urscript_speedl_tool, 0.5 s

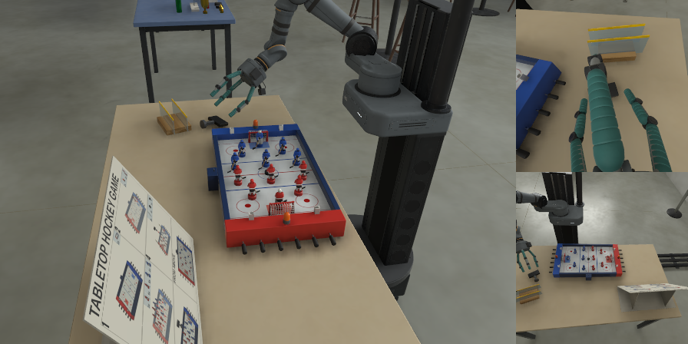R -131 667 1457, -69 54 -48, -72 -47 51, 100. Base. Camera 739, 1 55 83, 100 -1 0

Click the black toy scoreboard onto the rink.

speedl(in_tool([-0.007, -0.007, 0.004, 0.00, 0.21, 0.05]), a=5)
rq_move(55)
set_base([0.000, 0.000, 0.000])
